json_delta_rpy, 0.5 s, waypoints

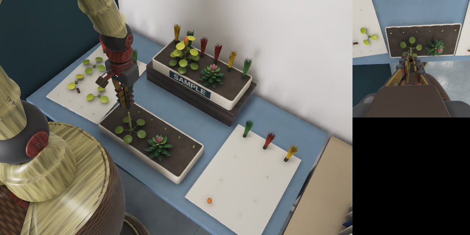R 380 47 239, 0 0 -100, 0 -100 0, 9. Base. Camera -54 -436 1053, 48 32 -82, 58 -81 3

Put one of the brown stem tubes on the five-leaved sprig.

{"arm": {"position": {"x": -0.4, "y": 0.4, "z": -89.5}, "grip": 0.00}, "base": {"forward": 0.0, "left": 0.1, "turn_left": 0.0}}
